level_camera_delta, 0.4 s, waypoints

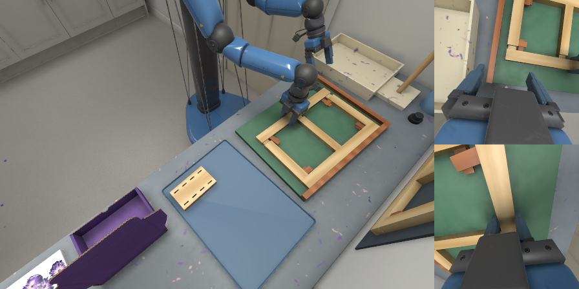R 257 737 545, -1 100 0, -61 0 79, 35. L 407 656 749, 33 83 -45, -80 0 -60, 94. Base. Camera 776, -4 86 50, 100 4 0

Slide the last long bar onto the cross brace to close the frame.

R506500492501499499490 L499501500500500500500 B500500500
